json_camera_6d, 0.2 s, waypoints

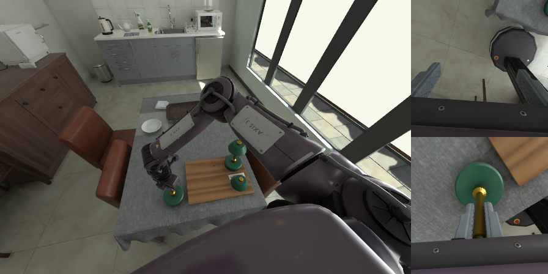R -175 245 674, 0 66 75, 92 29 -25, 13. L -476 185 144, 0 66 75, 90 -33 29, 110. Base. Head -26 49. Camera 809, 0 -66 -75
{"right": {"position": [-0.175, 0.245, 0.674], "rotation": [0.386, -0.695, 0.607, 0.922, 0.291, -0.254], "gripper": 0.013}, "left": {"position": [-0.476, 0.185, 0.144], "rotation": [-0.434, -0.677, 0.594, 0.901, -0.326, 0.286], "gripper": 0.110}, "base": [0.000, 0.000, 0.000], "head": [-0.448, 0.849]}

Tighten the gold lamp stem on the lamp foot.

{"right": {"position": [-0.175, 0.245, 0.674], "rotation": [0.740, -0.506, 0.443, 0.673, 0.555, -0.489], "gripper": 0.000}, "left": {"position": [-0.475, 0.185, 0.143], "rotation": [-0.434, -0.678, 0.593, 0.901, -0.326, 0.287], "gripper": 0.110}, "base": [0.000, 0.000, -0.001], "head": [-0.435, 0.845]}
